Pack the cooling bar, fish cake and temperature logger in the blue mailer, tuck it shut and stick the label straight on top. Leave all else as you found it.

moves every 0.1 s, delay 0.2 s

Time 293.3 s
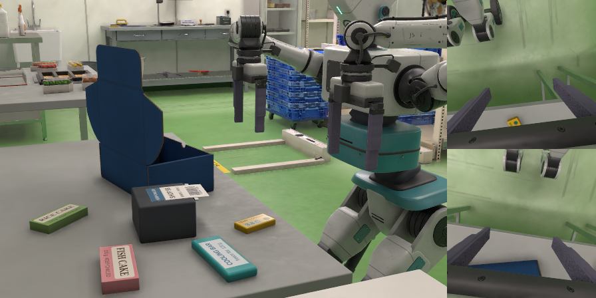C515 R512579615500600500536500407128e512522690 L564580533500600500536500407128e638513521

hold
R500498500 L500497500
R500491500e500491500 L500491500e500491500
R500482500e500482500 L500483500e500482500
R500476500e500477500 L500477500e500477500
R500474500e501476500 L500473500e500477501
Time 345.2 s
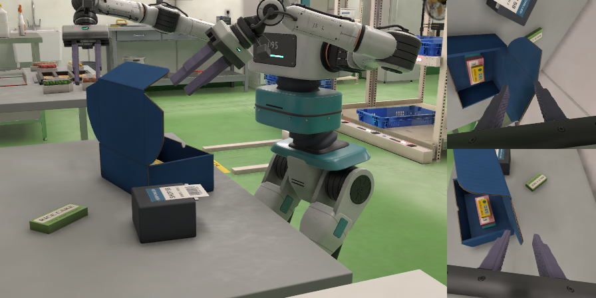C515 R399550631510583445401501483046e447509717 L468543563423563507454452425049e592523556

L495511466518498492500
L494511463519498491500
L492511469519498492500
L489511480519498493497
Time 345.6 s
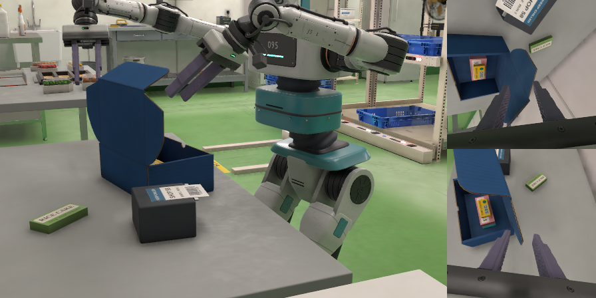C515 R399550631510583445401501483046e447509717 L466547551430568521451475416049e585524556

L491508490514498494500
L495504496
hold
hold
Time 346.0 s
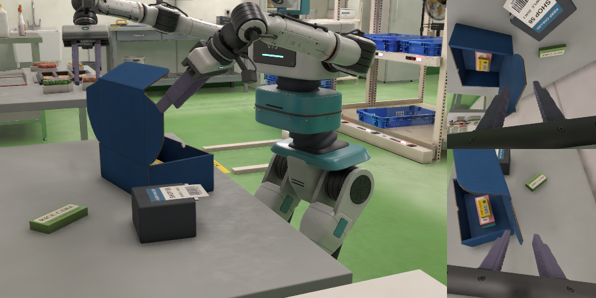C515 R399550631510583445401501483046e447509717 L462551544436568536451501413048e568524558

hold
hold
hold
R502505498499501501500 L497504503500500501500e501499499
R505511496499501502496 L493509505499501501496
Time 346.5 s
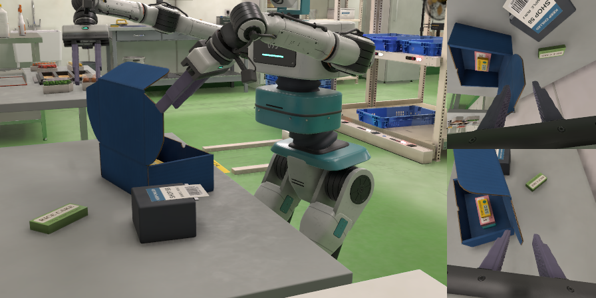C515 R399550631510583445401501483046e447509717 L462551544436568535452500412046e567524558

R504513495499501502500 L490511506499501501500
R502513493499500501490 L489511506500500501490
R501512492500500500500e501502496 L491510505
R503510494500500500494 L493508505500500500486
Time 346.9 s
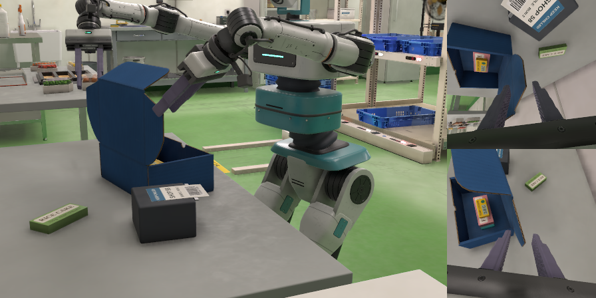C515 R400554630507583444401498484042e446509721 L460554546436568535451499413046e567525559

R507505499 L501505507
R512502506500500500470 L508501510500500500470
R516499508 L512499512
R518499506500501500500 L511500514500499500500
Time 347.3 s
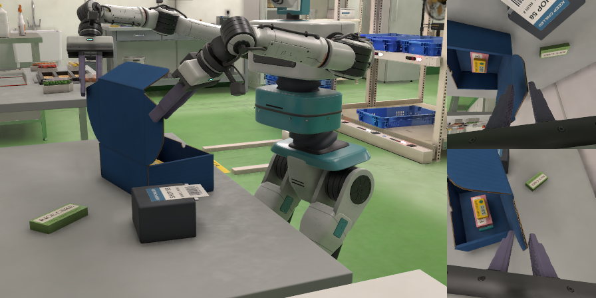C515 R402558627507582444401498484030e446510722 L457558548435568535451499413031e567527558

R512500505501507500500 L509501509500493499500
R510499502500512500500 L506500508500488499500
R510500500500515500500 L504500509499485499500e524493498
R510499499501517500500 L503500509500483499500e521491499
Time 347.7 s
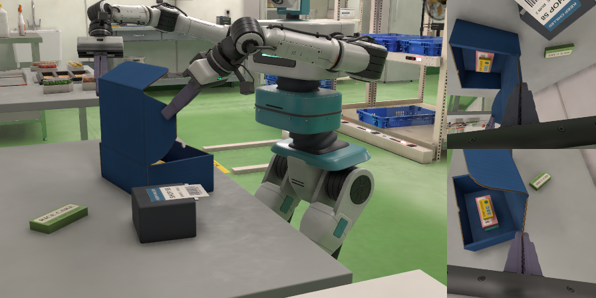C515 R408558630505582443401498489002e446508731 L462558553433567533455499411002e576528556

R511499499500518500500 L503500510500483499500e517491500
R511500499500518500500 L502500511500483499500
R510499498500517500500e510477499 L501500511500483499500
R510500497500517499500e511476494 L501500511501483499500
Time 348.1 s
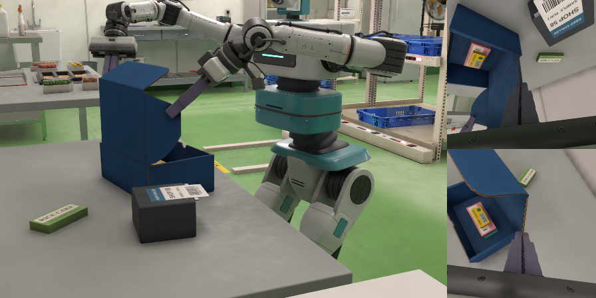C515 R413558630491582443401499514002e448501737 L463558557427567515479499402002e586525556

R510500496501518499500e510481491 L500500511501483499500
R510500496500518500500e508486489 L499501511501482499500
R510500496500518501500e507488488 L499501512500482500500
R511501496499518501500e506491487 L500502512500483501500
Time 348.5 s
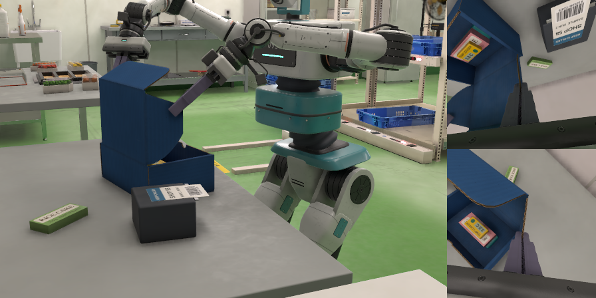C515 R417558628474582449410499544002e454491735 L464558562426567492510499401002e587520556

R511502496498517502500e504494487 L500503512499484502500
R511503497497517503500e504495486 L500503512499484503500
R512504497496516503500 L501504512499485504500
R512505498495515504500 L502505512498486506500
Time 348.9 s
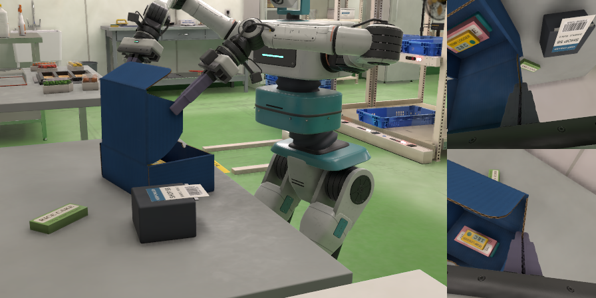C515 R422559627459579455425498566002e456487729 L464558567429564471537498407002e579518557

R512507500494513506500 L504507512497488507500
R513509502493511507500e503499486 L505509512496489509500
R513510503492509508500e497507488 L507510512495491510500
R512512504492507509500e497509486 L508512511494493511500
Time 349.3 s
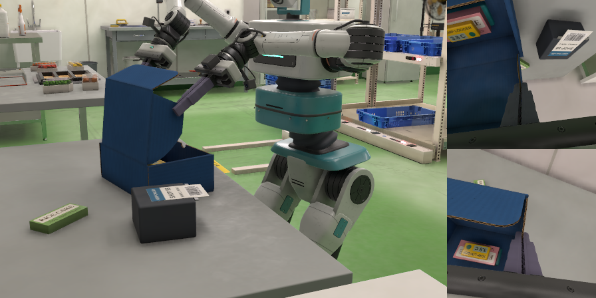C515 R427561626445573459440499580002e459484723 L465560571431556455554499416002e572519558

R511513506492504510500 L509513510493497511500
R510514507492501511500 L510514508492500511500
R510515507492500511500 L510515507492500511500
R509516506492500511500 L509516507492500512500
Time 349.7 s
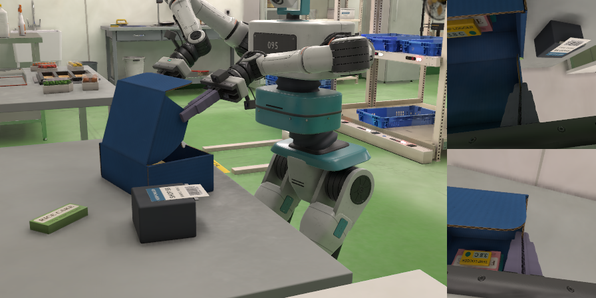C515 R432565628431557457448502586002e458487718 L468565576427538443563502422002e566526559

R508517505492500511500e498521471 L508517506492500512500e490522504
R507516505492500511500e500523470 L507517506492500511500
R506513503494500508500 L506513504494500508500
R504509502496500505500 L504509503496500505500
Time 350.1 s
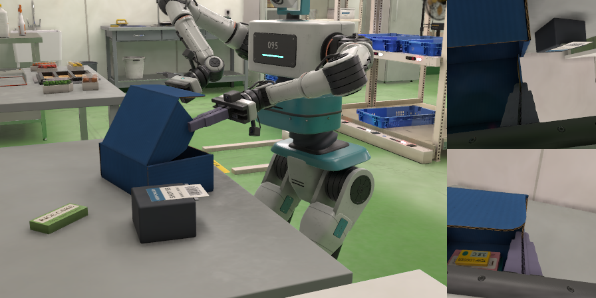C515 R436572631422537450448504585002e456496708 L472571579422516439562504422002e563537560

R502505501499500502500 L502505502498500502500
R501502500
hold
hold
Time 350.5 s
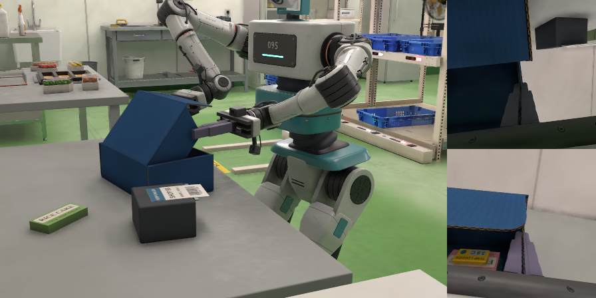C515 R438576632418525448447505585002e455503700 L474575580421503438562505421002e561543561

R501501500501500500520
hold
hold
hold
hold
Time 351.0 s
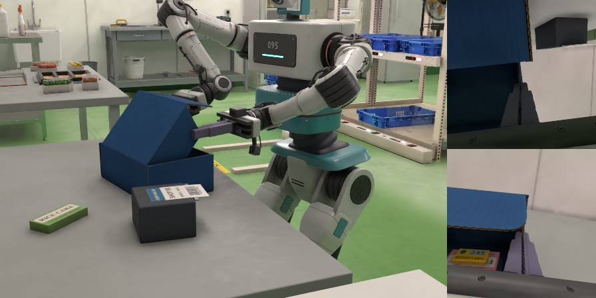C515 R438576632418525448448504585002e456503700 L474575580421503438562505421002e560543561

hold
hold
R499500500
hold
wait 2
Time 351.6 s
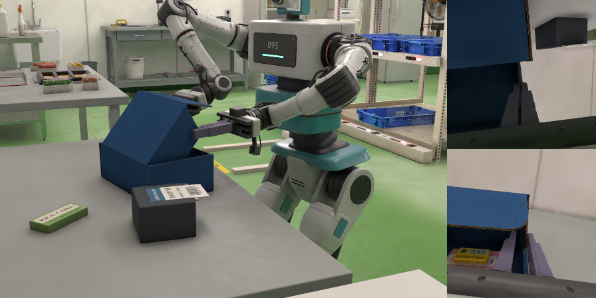C515 R438576632418526448447504585022e456503700 L474575580421503438562505421002e560543561

R508496506499499499500
R516494513
R511494520e499494506
R499497524500501499507e496493514
R489505524499505491500e491494527
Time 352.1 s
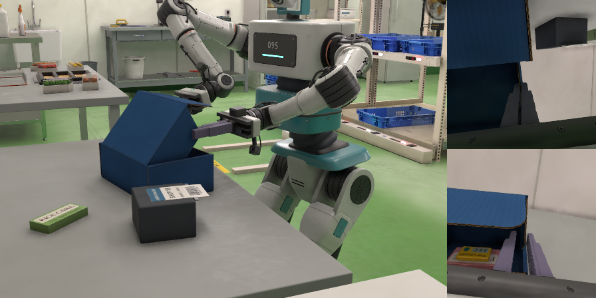C515 R442575635419526447446505584022e455502702 L474575580421503438562505421002e560543561

R485512522499510482516e484501542
R485505517499512477500e481506555
R486495514499513475510e488499557
R486480512499514474500
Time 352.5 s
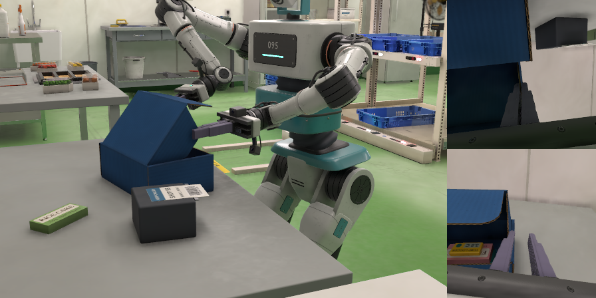C515 R438577646420540455457515589038e449502719 L474575580421503438562505421002e560543561

R487468511499514473510
R488462510498514472500
R489462510498514472509
R489462510498514472500
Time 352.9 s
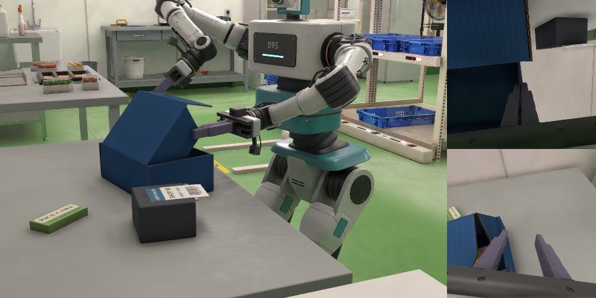C515 R433569650431565467481528594058e450497736 L474575580421503438562505421002e560543561

R490463509498514472509
R495469504498514472500e502494496
R500476495499513473510
R506487484499513473500
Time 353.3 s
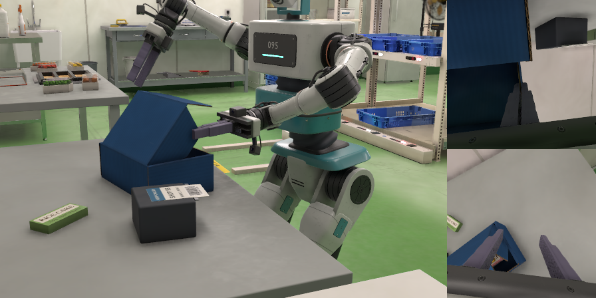C515 R428552654458587476515533593076e453494745 L474575580421503438562504421002e560543561

R512499474498514473509
R517508465498514473500
R521513460499514473510
R522514457499514473500
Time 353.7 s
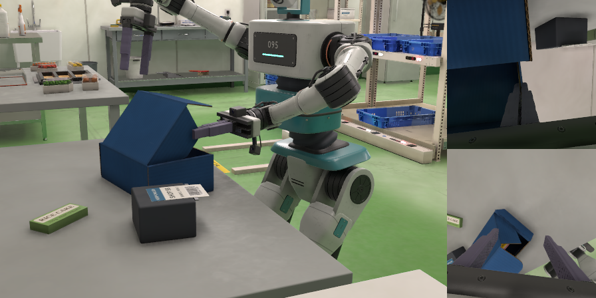C515 R431545646497597478548521585095e451495730 L474575580421503438562504421002e560543561

R522514457498515473509
R521513456498515473500
R520512456498514474509
R520511456497514474500
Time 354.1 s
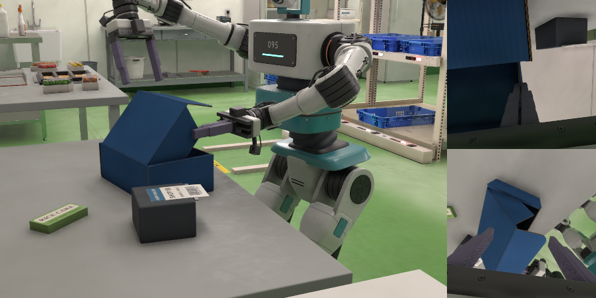C515 R439551630528593474567500574114e450502715 L474575580421503438562504421002e560543561

R519510457497514474505
R515508464498511479500
R510506474499508485500
R505503487499505492500
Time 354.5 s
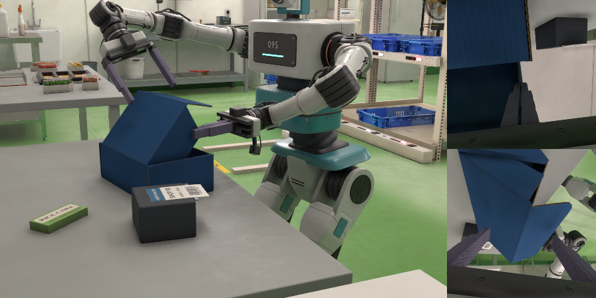C515 R449556609558572461576470558128e454518694 L474575580421503438562504421002e560543561

hold
hold
R499500500
hold
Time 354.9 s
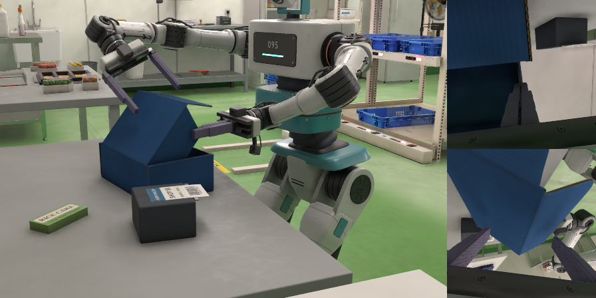C515 R451557604562565457576463554128e455521692 L474575580421503438562504421002e560543561

R499502499
R501510495501500499500
R502519492502500498495
R503519492
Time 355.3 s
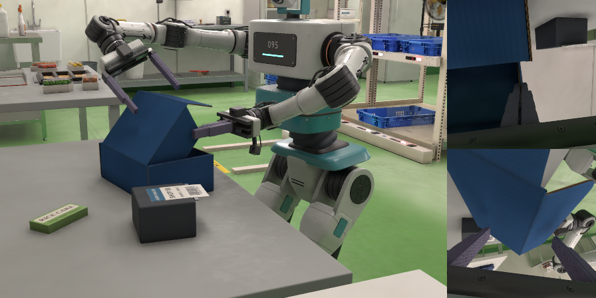C515 R451559603563565457576462553128e456522690 L474575580421503438562504421002e560543561

R502514495 L499501500501500500520
R500508498
hold
R500501499
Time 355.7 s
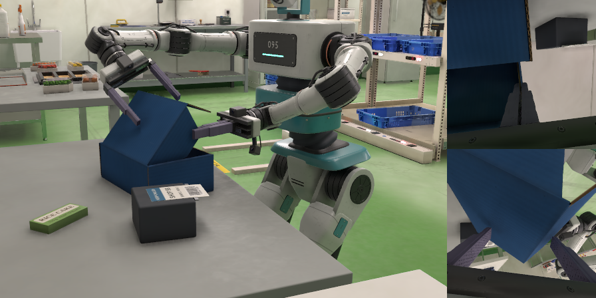C515 R452565601564565458575461553123e459525685 L474575580421503438562505422002e560543562

hold
hold
L502499501
L509499507e504508500
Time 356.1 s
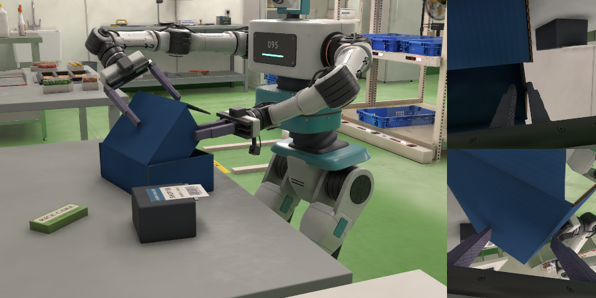C515 R452565601564565458575461553123e459525685 L474576580421504438562505421022e560543562

L518499512e510515499
L523499503e524515495
L523499488499502498508e539503491
L514500477498509491500
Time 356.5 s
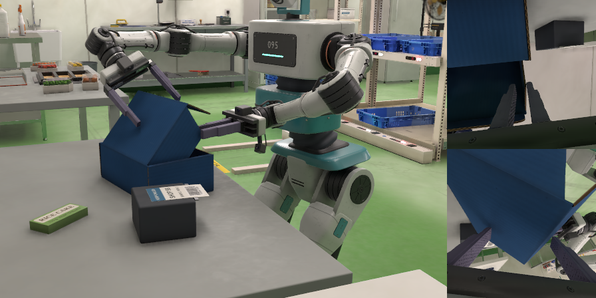C515 R452565601564565458575461553123e459525685 L479575584421504439561505421022e562546561

L504500474497516484518
L499502477496520479500
L497504484497521478504
L498503491498518482500
